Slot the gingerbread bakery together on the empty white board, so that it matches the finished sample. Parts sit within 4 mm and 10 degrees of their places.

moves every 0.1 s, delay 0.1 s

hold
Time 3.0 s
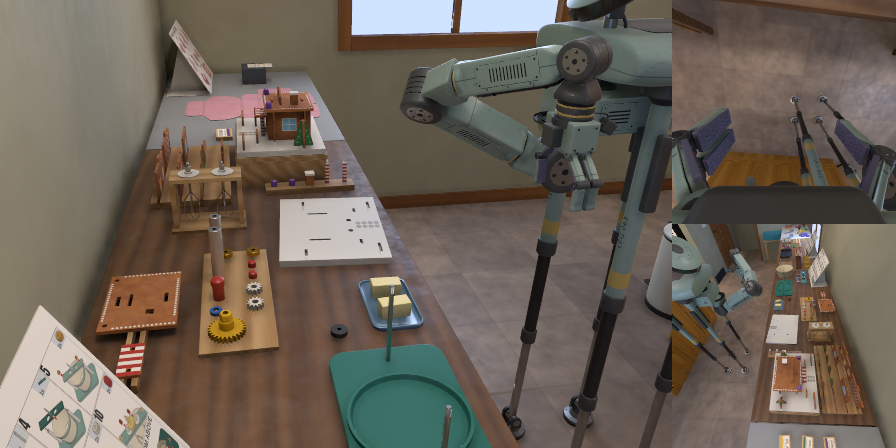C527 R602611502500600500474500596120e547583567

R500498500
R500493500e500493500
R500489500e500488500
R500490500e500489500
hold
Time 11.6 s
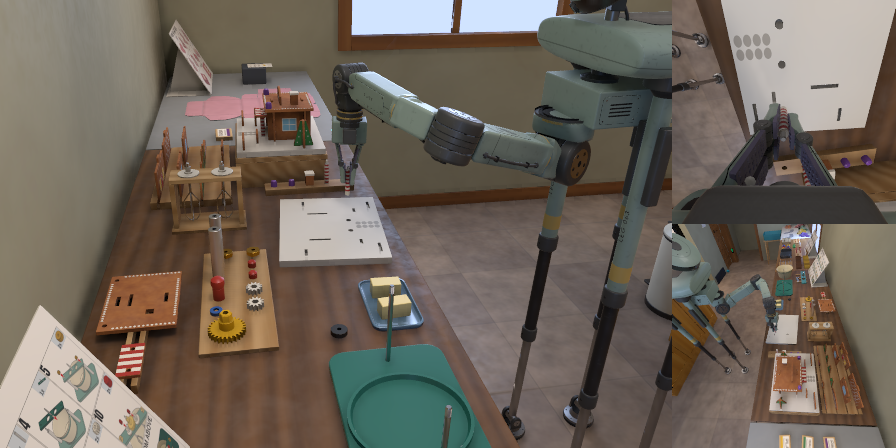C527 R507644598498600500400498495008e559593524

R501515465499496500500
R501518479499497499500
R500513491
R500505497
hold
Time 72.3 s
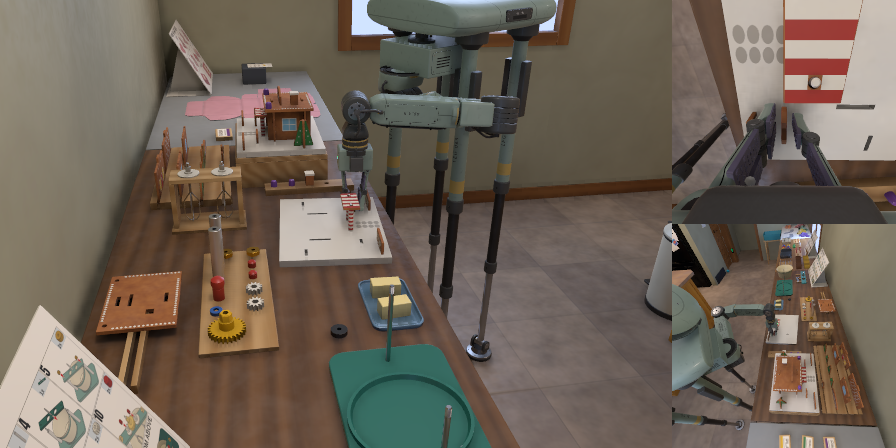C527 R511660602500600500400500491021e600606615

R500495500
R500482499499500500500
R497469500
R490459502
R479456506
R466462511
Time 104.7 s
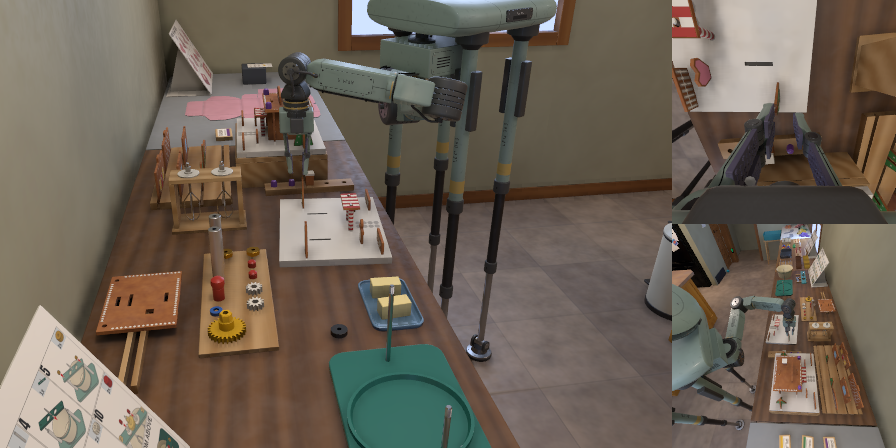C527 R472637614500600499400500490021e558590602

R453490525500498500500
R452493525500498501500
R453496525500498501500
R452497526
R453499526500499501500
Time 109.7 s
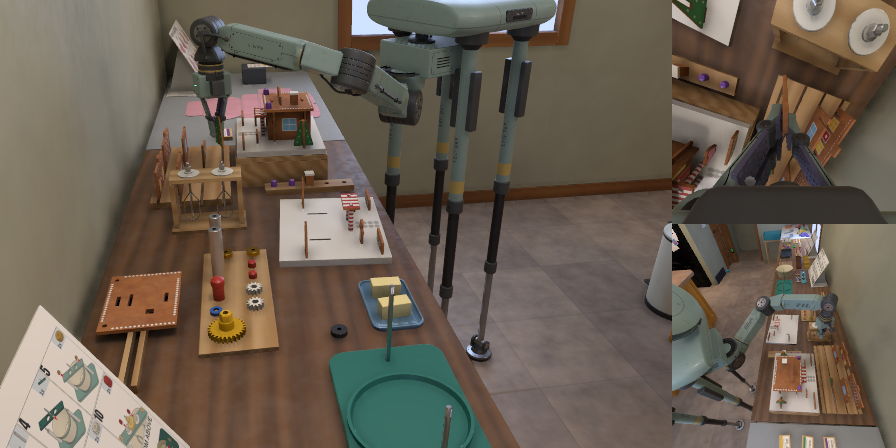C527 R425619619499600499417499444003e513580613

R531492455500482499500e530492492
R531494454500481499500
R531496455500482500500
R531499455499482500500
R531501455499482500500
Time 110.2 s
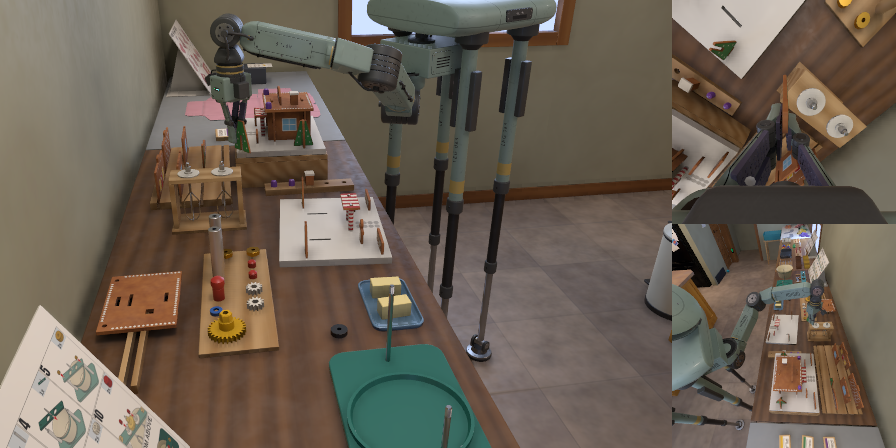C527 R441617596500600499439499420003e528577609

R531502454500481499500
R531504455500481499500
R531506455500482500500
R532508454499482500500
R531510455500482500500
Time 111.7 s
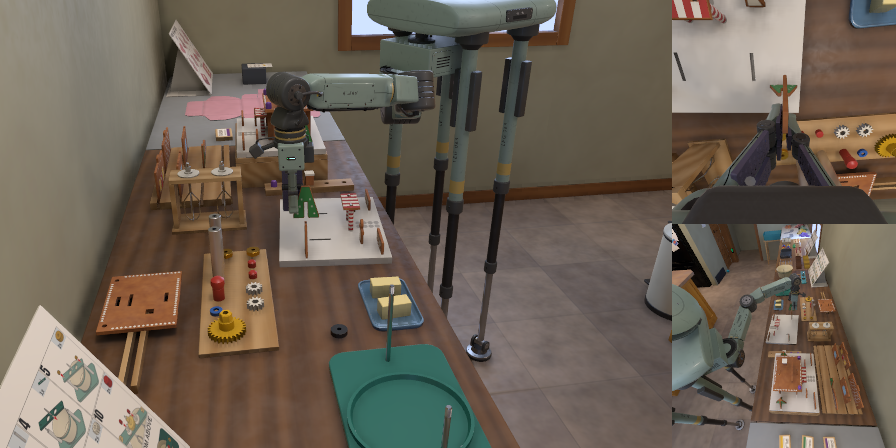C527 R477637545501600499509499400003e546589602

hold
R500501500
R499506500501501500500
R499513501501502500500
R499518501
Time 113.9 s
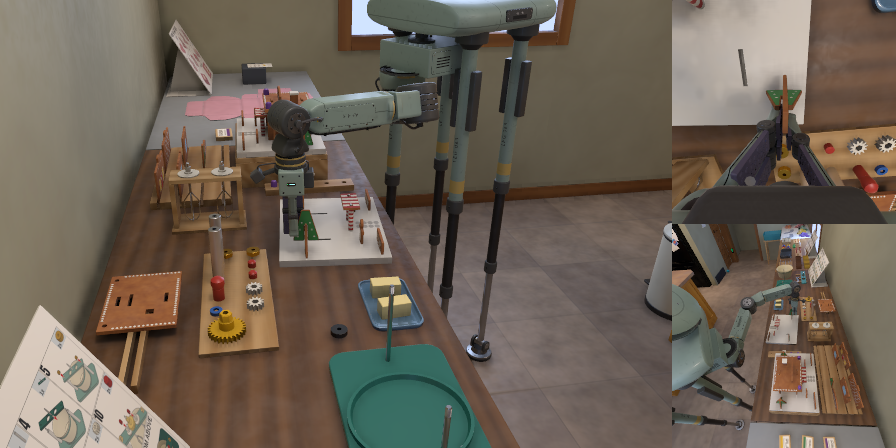C527 R477651545501600500507500400003e548596600

R500506500
R500506500
R500507500
R501506500
R501506500
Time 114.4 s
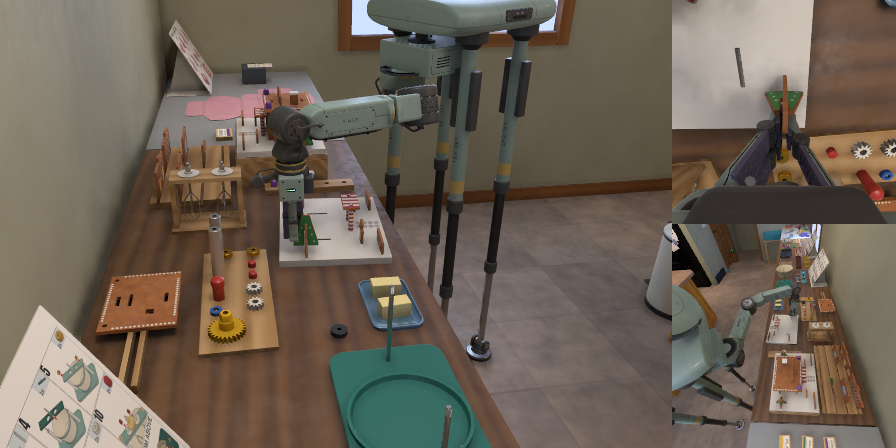C527 R477655545501600500507500400003e548597599

R500506500
R500506500
R500506500
R500506500
hold
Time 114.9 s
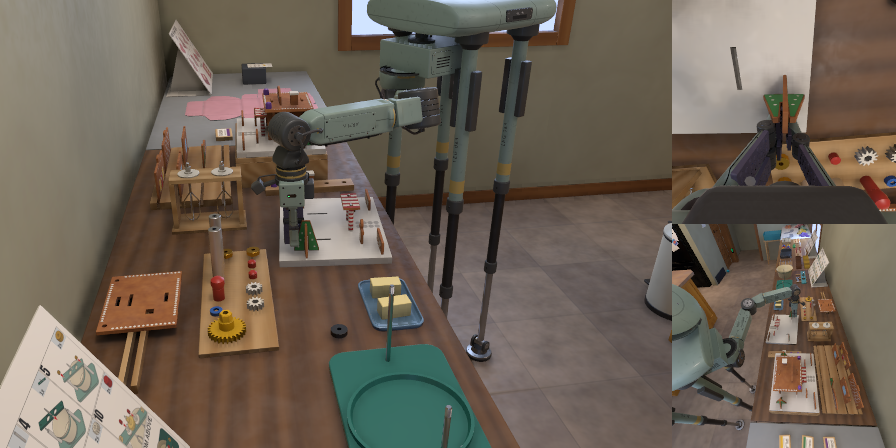C527 R477658545501600500507500400003e549599599

R499502500
hold
hold
R500500500500500500516
hold
hold
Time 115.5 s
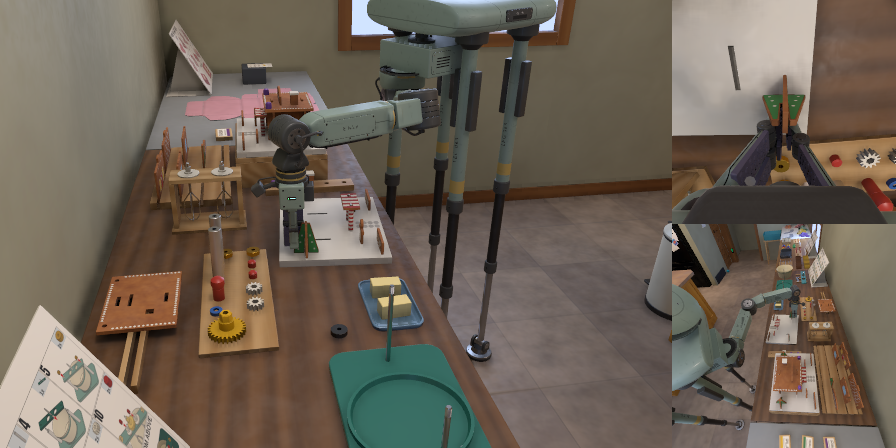C527 R477658545501600500507500400005e549599599

hold
hold
hold
R500498500
R500485500
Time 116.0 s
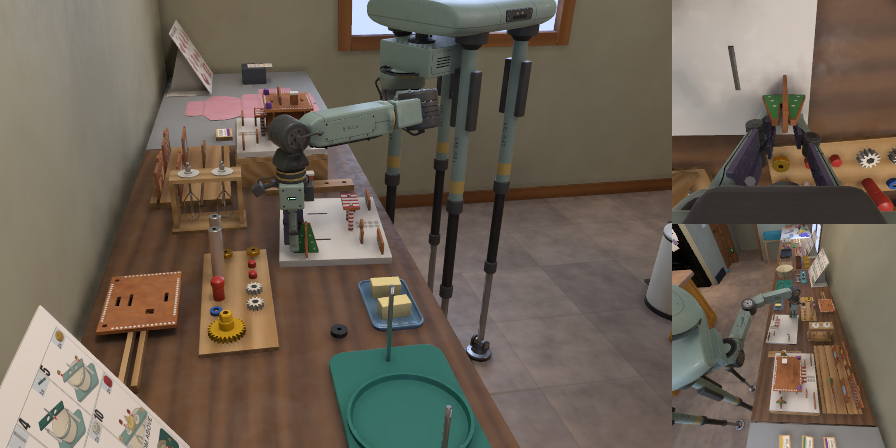C527 R477658545501600500507500400022e549599599

R500469500
R499453501
R498448505500498500500
R489453519500493500500
R481462533500488500500
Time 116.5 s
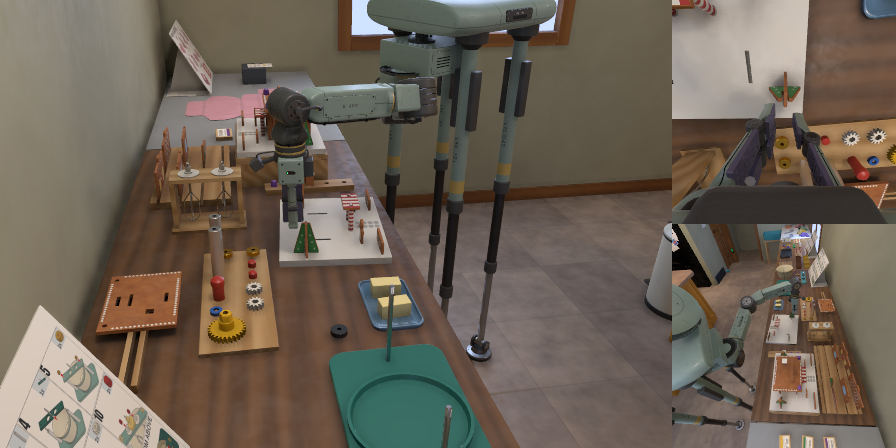C527 R476639546501600500509500400022e546589602

R475473542500485500500
R473480546500483500500
R471485549500482500500e492489505
R471488549500482500500e490495503
R471491549501482500500e487494504
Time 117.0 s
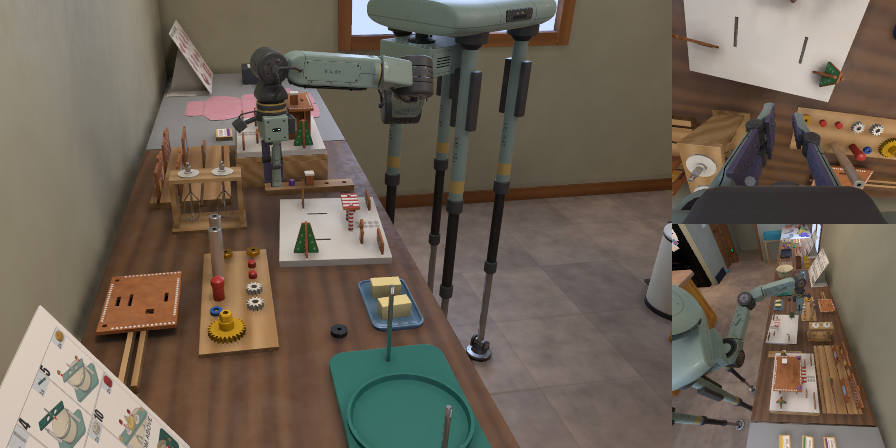C527 R463627569501600499537499407022e543581605

R471492550501481500500e484497503
R471493550501481500500e483500502
R470495551500481500500e479498503
R470497550500482500500e476499504
R470497550500482500500e474503504
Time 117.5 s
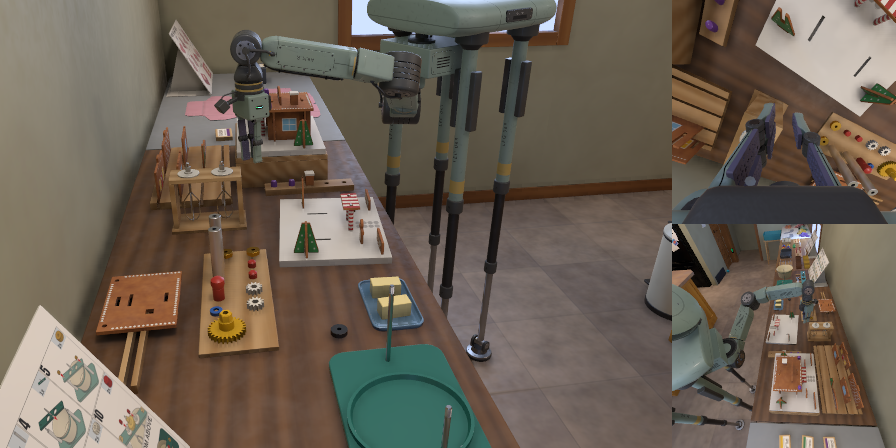C527 R447623595501600499565499424022e533580607

R471499550501481501500e473500506
R471499550500481500500e471501507
R471500550500481500500e468505507
R470502550500482500500
R470503550500481501500
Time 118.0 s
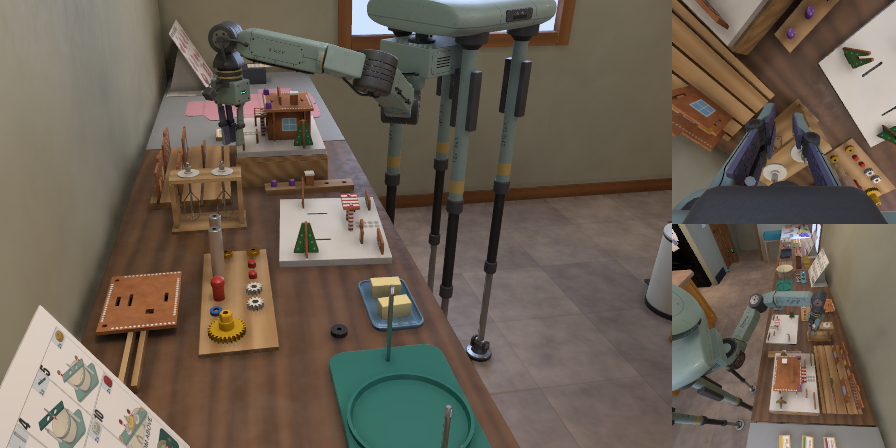C527 R432623621501600500587499450022e517581611

R471503550500481501500e466501515
R471504549500482501500e464508515
R470507550501482500500e462507519
R471509550501482500500e464502523
R472510550500481501500e466500525
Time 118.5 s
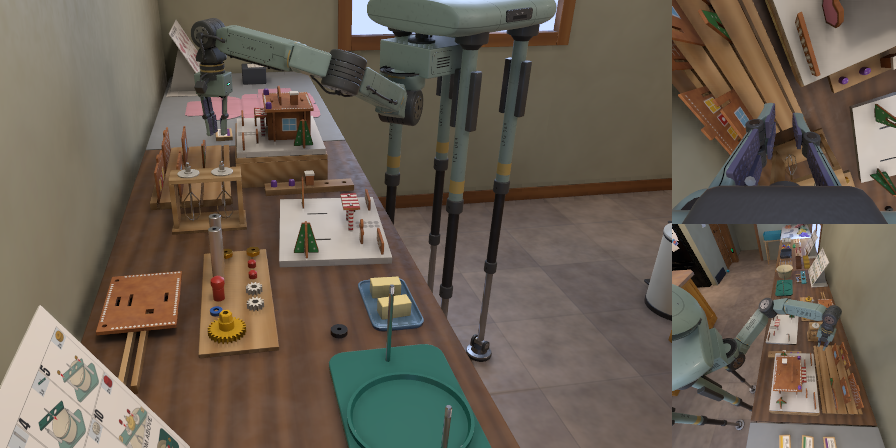C527 R416625646501600500598499481022e498582621

R472513548500482501500
R473517547500483501500
R474522544500484501500
R478526537500486501500
R486528523500491500500
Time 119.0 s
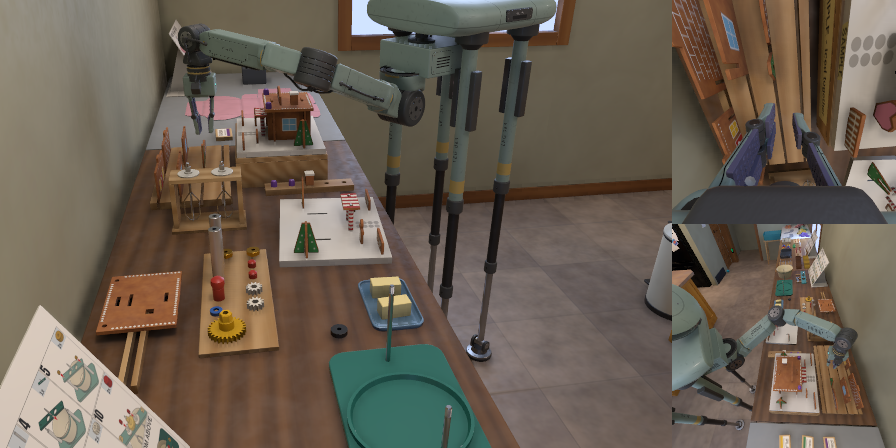C527 R402634670501600500599499511022e482585634

R493527511500496500500
R498518503
R500506501
hold
R500500500
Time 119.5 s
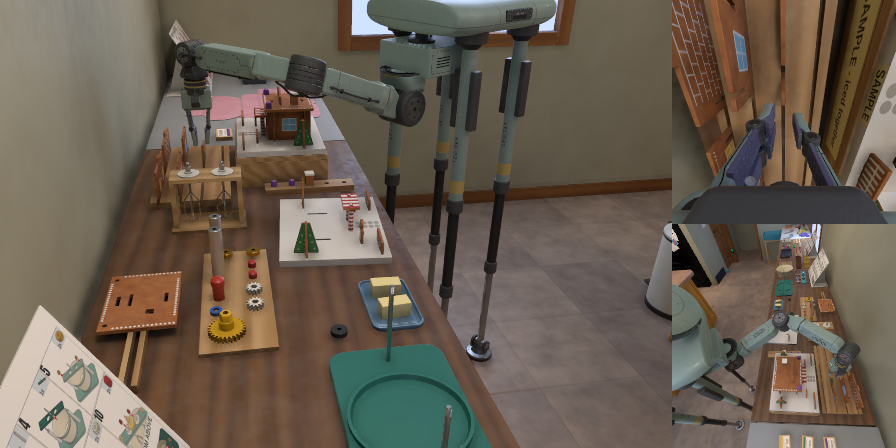C527 R400643675501600500598499517022e480588635

R500503500
R500513499500500501500
R500525498
R500532498500500501500
R500533499
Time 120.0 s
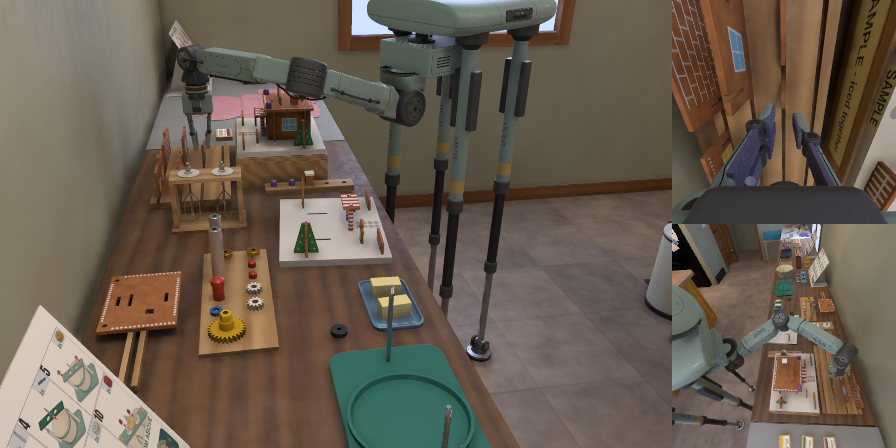C527 R400650675500600500598500517022e480591633

R500528500
R500522500
R500511501
R500504500
hold
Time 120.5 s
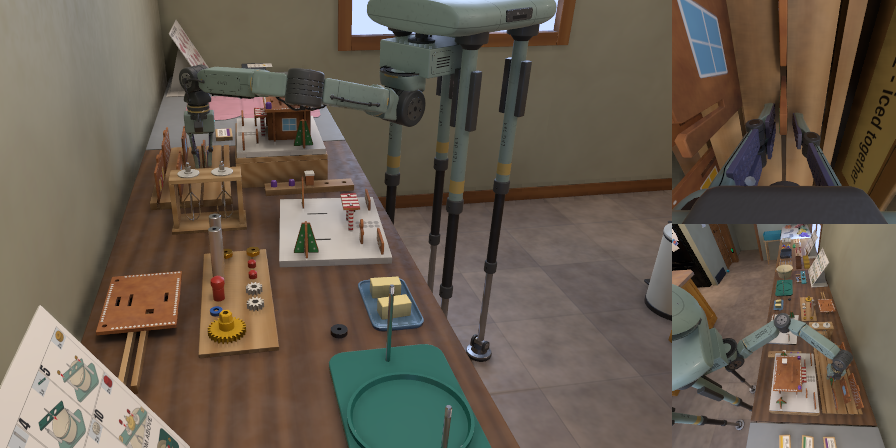C527 R400661675500600500599500517022e479595632

R500500499500500500478
hold
hold
hold
hold
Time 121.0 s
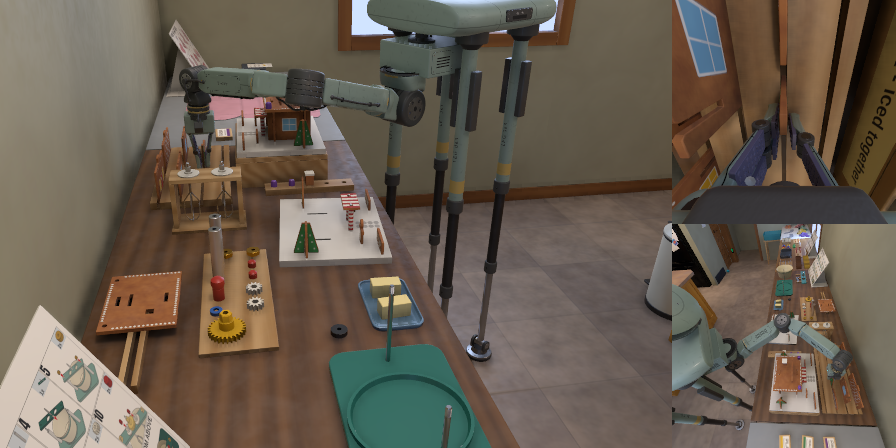C527 R400661675500600500598500517005e479595632

hold
hold
hold
hold
hold
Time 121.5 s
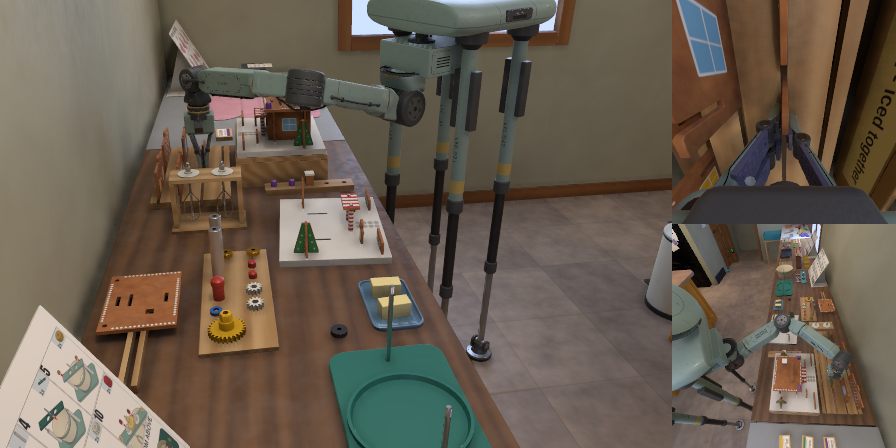C527 R400661675500600500598500517004e479595632

R500485500
R500469498500501500500
R500458490500505500500
R501458479500510500500
R502465470500515500500
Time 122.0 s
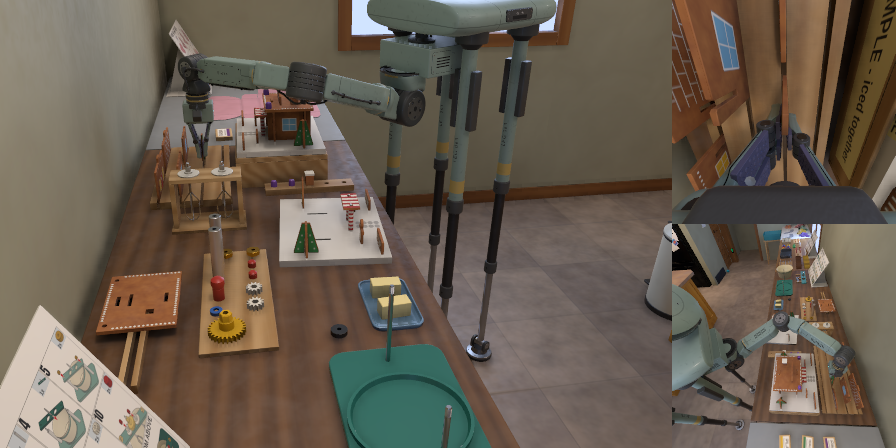C527 R400648672499600500599501513003e482589632

R504472466500519500500
R507479464500520500500
R509484465500519500500
R512487467500519500500
R514489468499519499500
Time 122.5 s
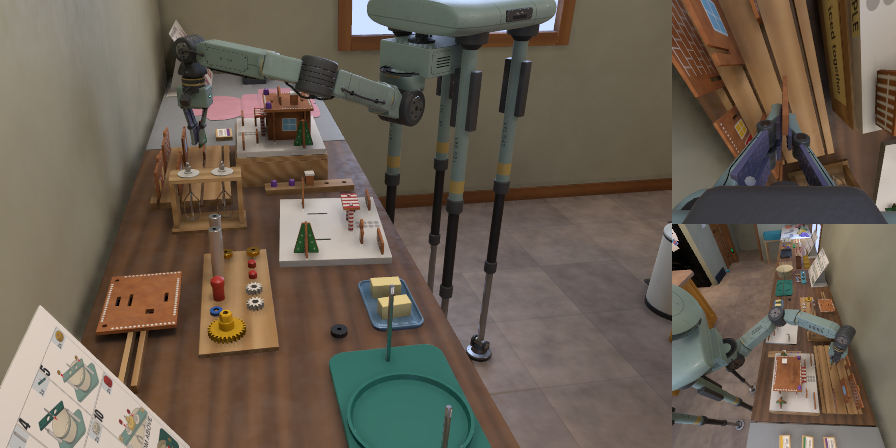C527 R403636654499600501598501480003e490587625

R517489468499520499500
R519491469500520500500
R523492470500520500500
R525494471500519500500
R528494473500519499500
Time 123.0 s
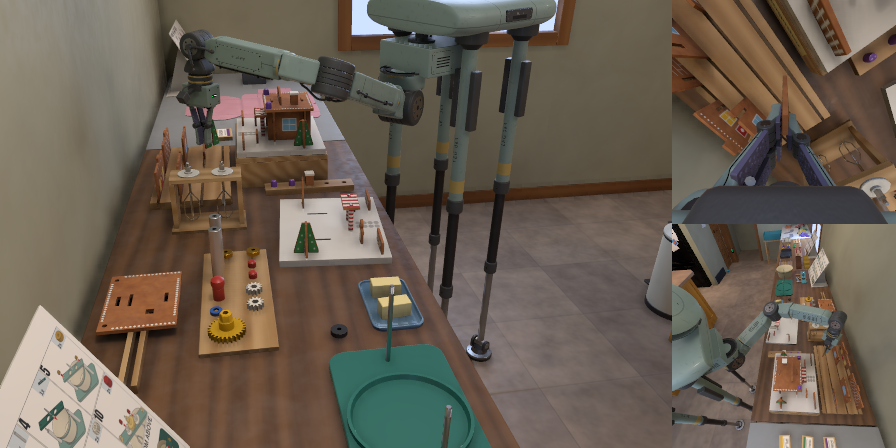C527 R413631638499600500585501447003e502586616

R530496474500519499500
R533496475500520499500e531507481
R535497475500519499500e533507482
R538498476500519499500
R541499477500520499500
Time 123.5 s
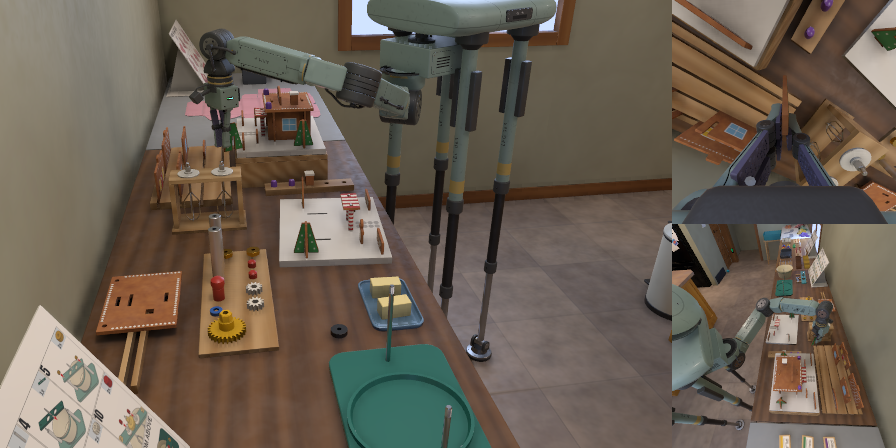C527 R430629625499600500561501421003e519588607

R543500479501520500500
R545501480501519500500
R548503480500519499500
R550504482500519499500e549504494
R550507484500518499500e552500498
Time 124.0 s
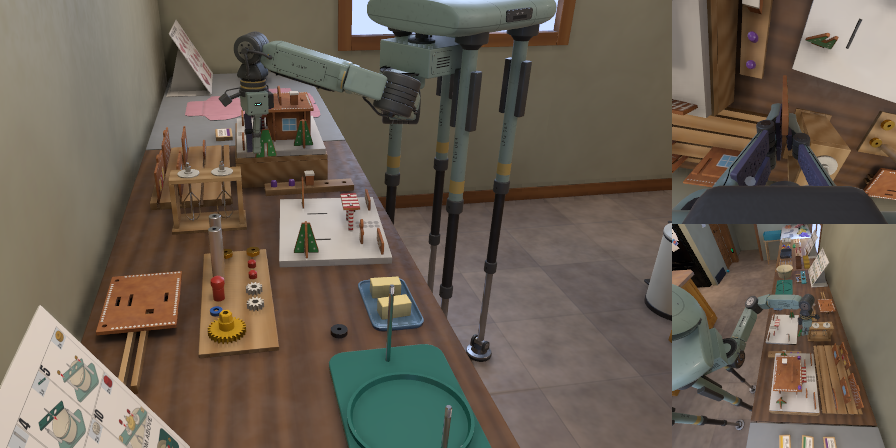C527 R454629615499600500530500405003e543592601

R546510486500516499500e547503500
R533516490500512499500
R520519494501507499500
R508513498
R502505500
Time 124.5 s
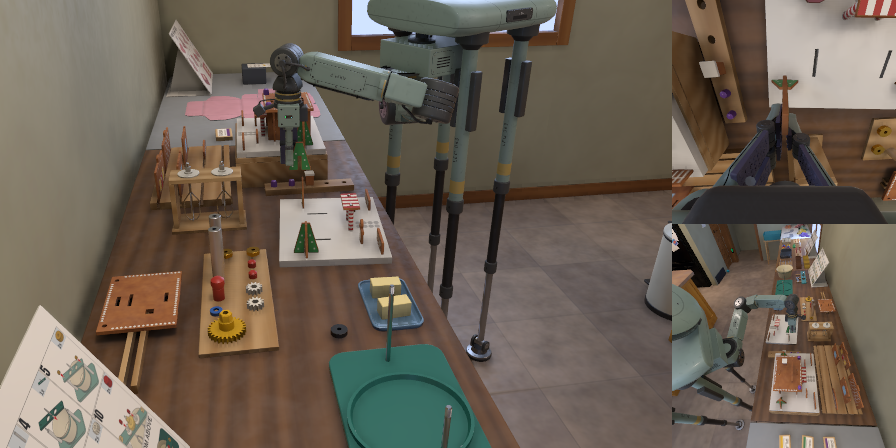C527 R471636609500600501509501400003e559596600

hold
hold
R500507500500501500500
R501514501
R501519501
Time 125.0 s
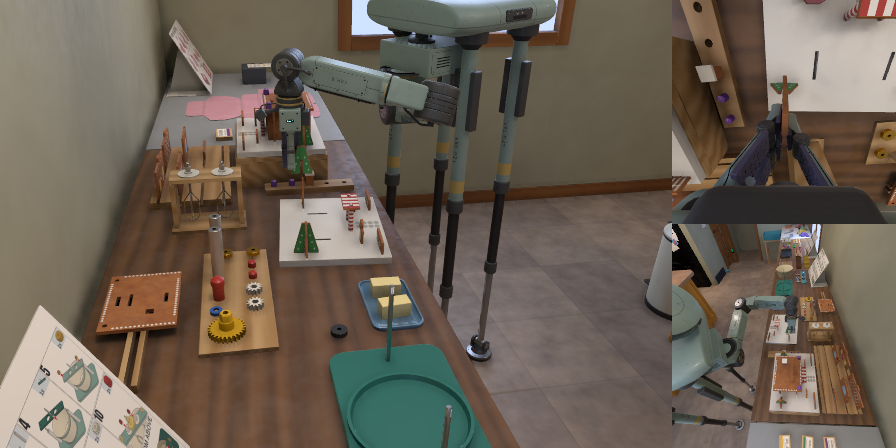C527 R471638610500600501508501400003e559597600

R500519500
R500519500
R500517500
R500511500
hold
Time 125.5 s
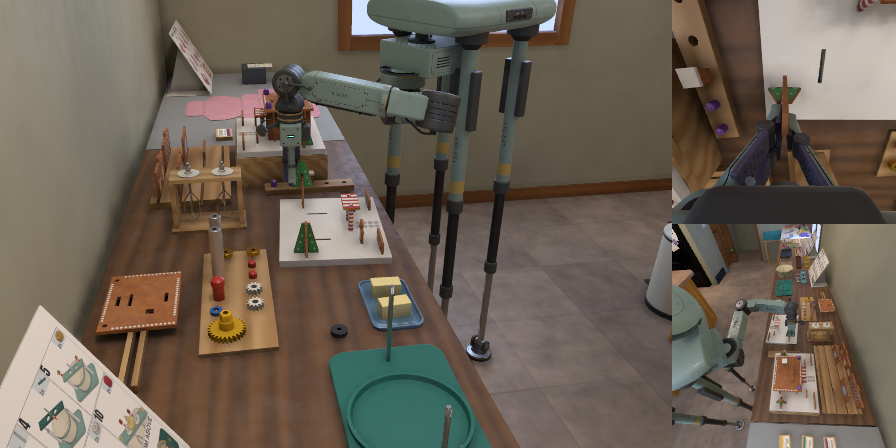C527 R471648610500600501508501400003e560601599

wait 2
R500500500
R500501500
R500502500
R500504500
R500506500
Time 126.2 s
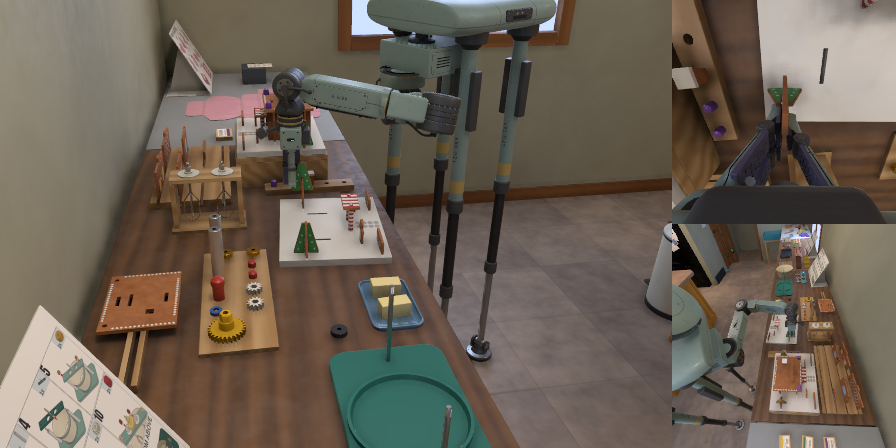C527 R471649610500600501508501400003e560602599

R500506500
R500506500
R500506500
R500506500
R500506500
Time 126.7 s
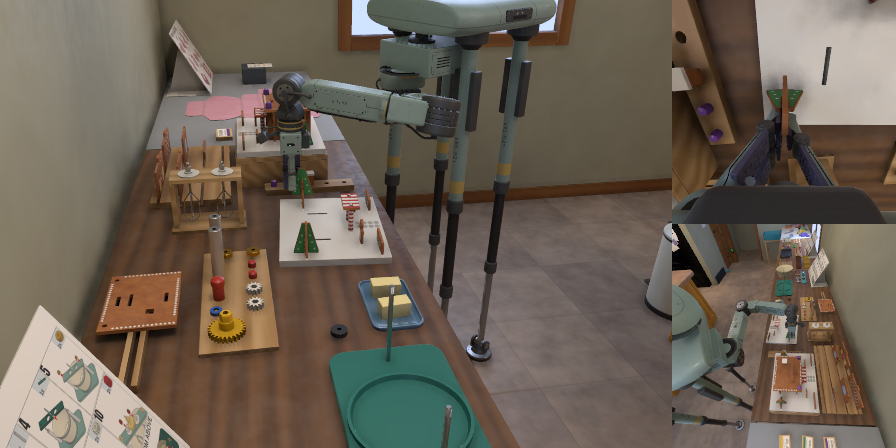C527 R471652610500600501508501400003e560603599

R500506500
R500506500
R500506500
R500506500
R500505500
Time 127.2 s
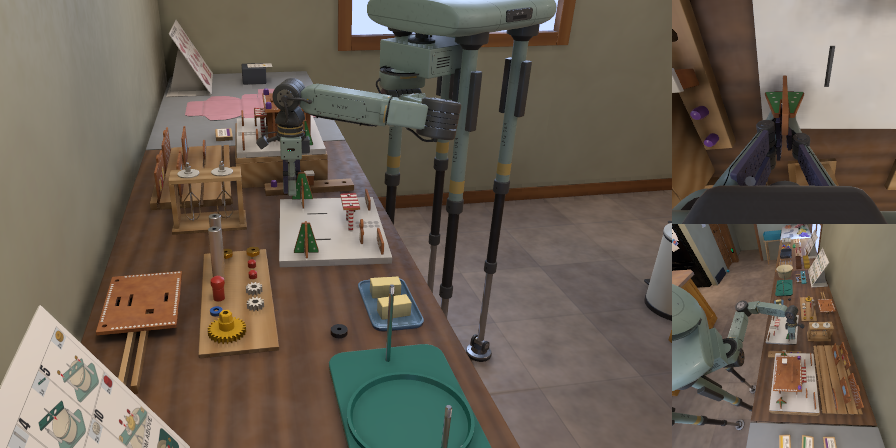C527 R471655610500600501508501400003e561605599

R500506500
R500506500
R500506500
R500505500
R500503500
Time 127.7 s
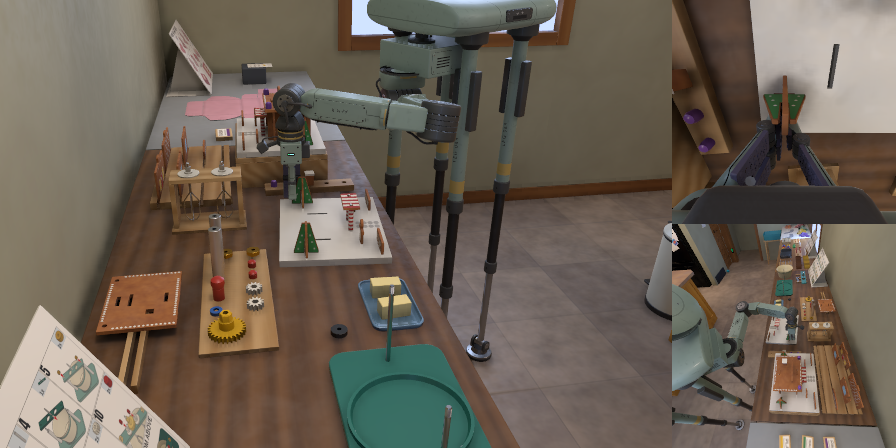C527 R471658610500600501508501400003e561606598

R500501500
R500501500
hold
R500501500499500500516
hold
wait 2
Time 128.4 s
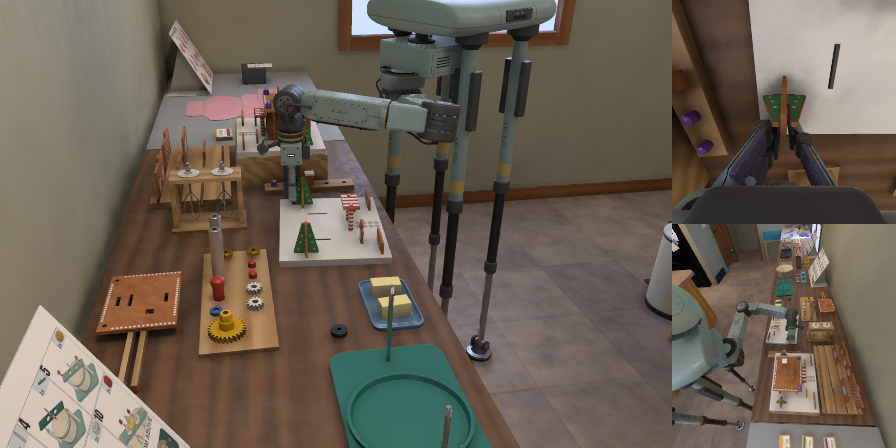C527 R471659610500600500508500400016e561606598

hold
hold
R500497500
R500485500
R500469500
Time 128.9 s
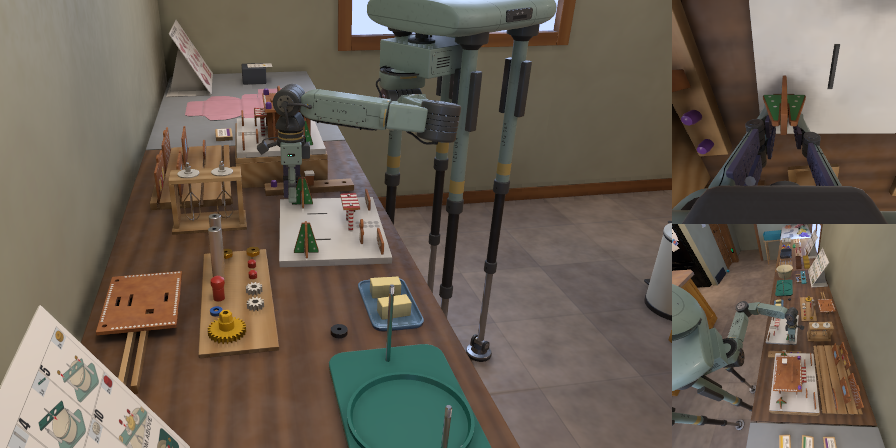C527 R471657610500600500508500400022e561605599

R498456501500501500500
R494452502500504499500
R483459506500509499500
R472473509500515500503
R465483512500519500503
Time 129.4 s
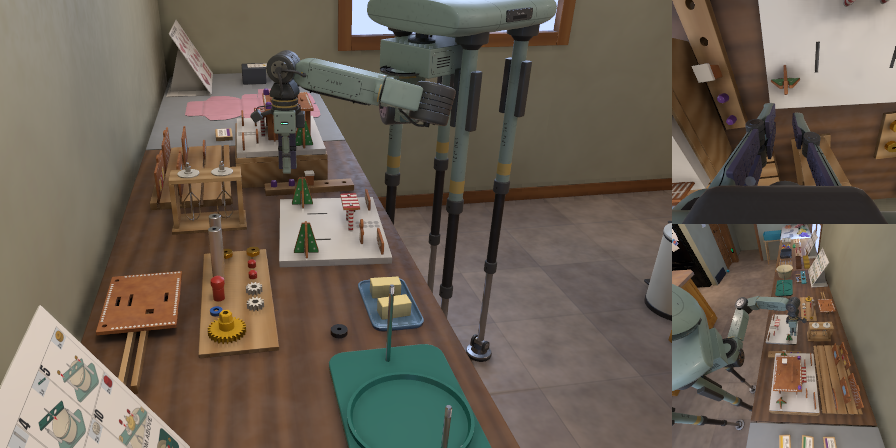C527 R465636612500600500496500400022e552595600

R464488512500519500500
R464491513500519500500
R463492513500520500500
R463493512500520500500
R463494512500520501500
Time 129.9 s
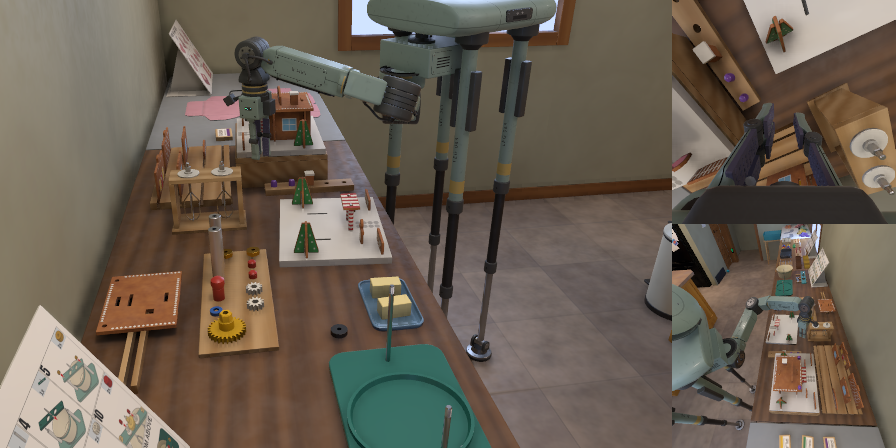C527 R446631618501600500461501408025e531593602

R464495513499519501500
R463496513499520501500
R464497512499520501500
R464497512500520501500
R464498513500519501500
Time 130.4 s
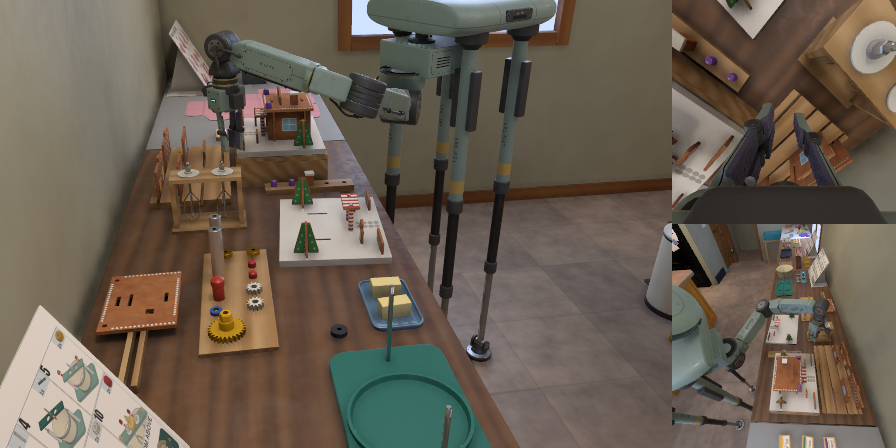C527 R427629624500600500431500427025e512593608

R463499513500519500500
R463500513499519500500
R463501512499520501500
R464502512500520501500
R464504512500520501500
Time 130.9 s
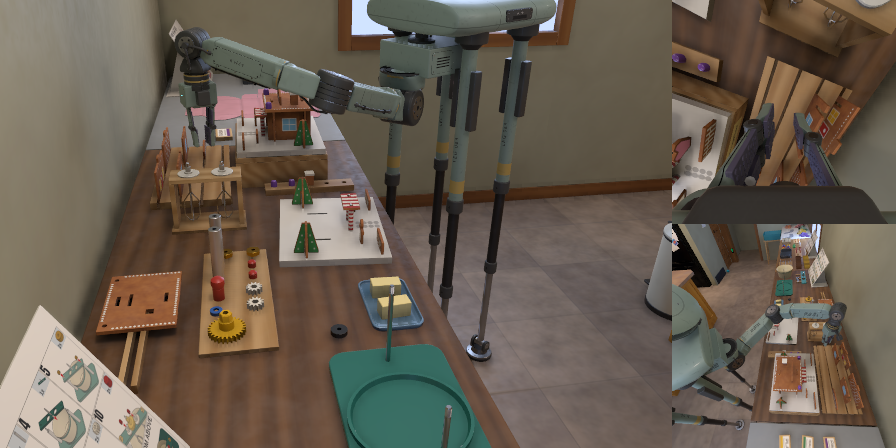C527 R408629631500600500410500456025e493594619

R464507513500519501500
R465512512499519501500
R474518508499514501500
R484521505499508501500
R493514502500503501500
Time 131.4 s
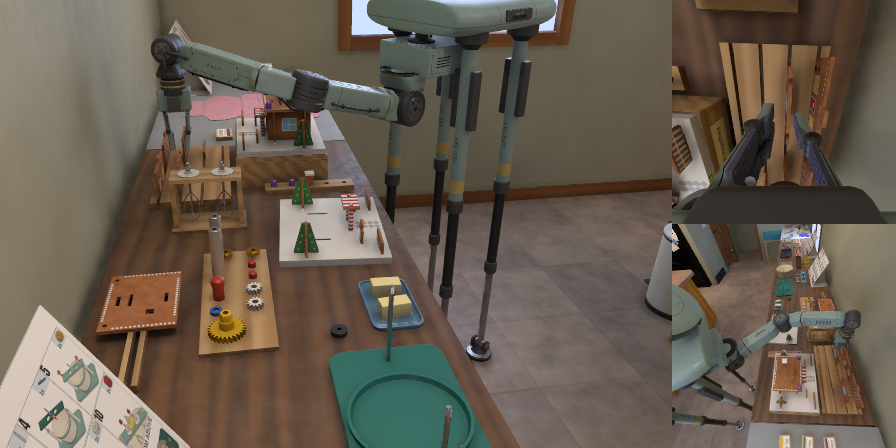C527 R393636636500600500402500481025e480597630

R498506500
hold
hold
R500512498
R499524497
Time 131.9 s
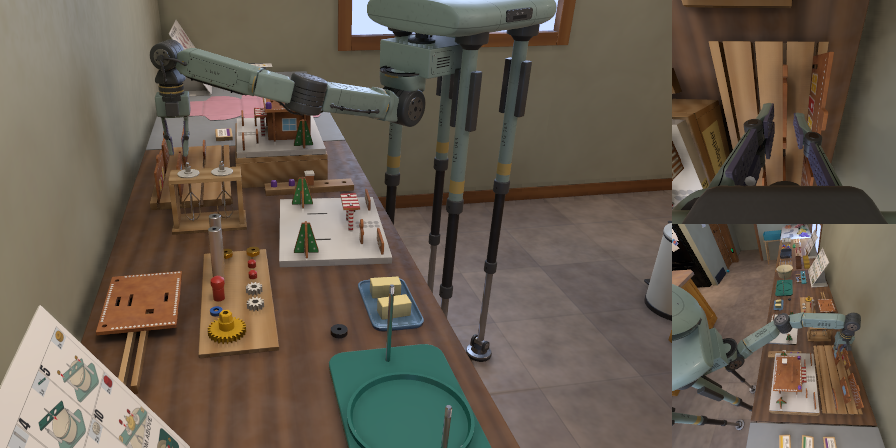C527 R393638636499600500402499482025e480599629

R499528497
R500522500
R500512500
R500505500
hold
